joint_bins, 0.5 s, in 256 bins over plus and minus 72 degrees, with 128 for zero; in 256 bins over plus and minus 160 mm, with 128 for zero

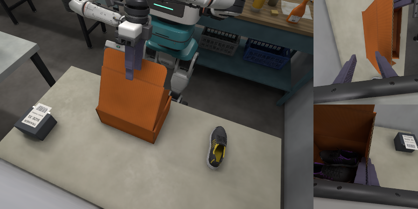R joints 88 32 -95 125 36 -87 92, 523 -78 189, 76 5 -65, 7 -100 1, 2. L joints 122 13 -98 62 -74 95 -36, 575 87 380, 25 3 -97, -96 -10 -25, 57. Torso joints 347. Base. Camera 940 329 835, -51 -21 -83, -44 90 4

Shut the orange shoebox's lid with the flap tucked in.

128 128 128 128 128 128 128 0 127 125 129 125 128 129 125 114 128 128 128 128
